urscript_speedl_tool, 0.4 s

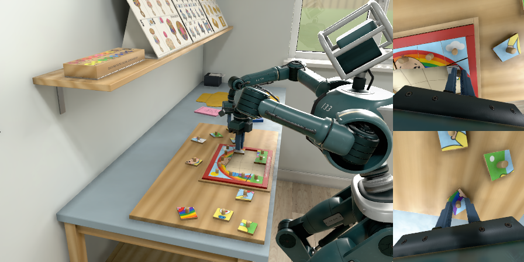R 190 588 1523, 0 100 -1, -99 0 -15, 30. L 189 582 1273, 0 100 1, 61 0 79, 11. Base. Camera 1409, 1 38 93, 100 -2 0

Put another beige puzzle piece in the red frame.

speedl(in_tool([0.000, 0.000, 0.001, 0.00, 0.00, 0.00]), a=5) # right
rq_move(186) # right
speedl(in_tool([0.001, 0.001, 0.008, 0.00, 0.00, 0.00]), a=5) # left
rq_move(254) # left
set_base([0.000, 0.000, 0.000])
